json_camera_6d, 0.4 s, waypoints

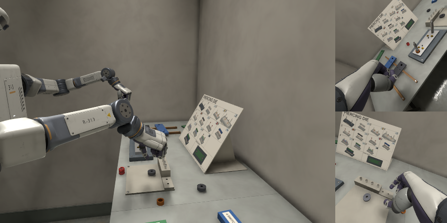R -45 152 715, -2 82 57, 99 -7 14, 21, tips 15 22 124, 15 72 125, 7 43 74, -10 40 66, -22 39 59. L -265 -36 1288, 0 98 22, -98 -4 18, 0, tips 35 -65 102, 21 -42 64, 5 -40 64, -10 -38 58, -22 -38 55. Base. Camera 1209, 0 -98 -22
{"right": {"position": [-0.045, 0.152, 0.715], "rotation": [-0.159, -0.564, 0.810, 0.987, -0.072, 0.144], "gripper": 0.021, "thumb": [0.015, 0.022, 0.124], "index": [0.015, 0.072, 0.125], "middle": [0.007, 0.043, 0.074], "ring": [-0.010, 0.040, 0.066], "little": [-0.022, 0.039, 0.059]}, "left": {"position": [-0.265, -0.036, 1.288], "rotation": [-0.185, 0.213, -0.959, -0.983, -0.037, 0.181], "gripper": 0.000, "thumb": [0.035, -0.065, 0.102], "index": [0.021, -0.042, 0.064], "middle": [0.005, -0.040, 0.064], "ring": [-0.010, -0.038, 0.058], "little": [-0.022, -0.038, 0.055]}, "base": [0.000, 0.000, 0.000]}

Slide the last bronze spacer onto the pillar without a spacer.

{"right": {"position": [-0.021, 0.258, 0.642], "rotation": [-0.158, -0.564, 0.811, 0.987, -0.072, 0.143], "gripper": 0.021, "thumb": [0.015, 0.022, 0.124], "index": [0.015, 0.071, 0.125], "middle": [0.006, 0.044, 0.073], "ring": [-0.010, 0.040, 0.066], "little": [-0.021, 0.040, 0.059]}, "left": {"position": [-0.265, -0.036, 1.288], "rotation": [-0.185, 0.214, -0.959, -0.983, -0.038, 0.181], "gripper": 0.000, "thumb": [0.034, -0.066, 0.102], "index": [0.021, -0.042, 0.064], "middle": [0.006, -0.040, 0.064], "ring": [-0.010, -0.038, 0.058], "little": [-0.022, -0.038, 0.055]}, "base": [0.000, 0.000, 0.000]}
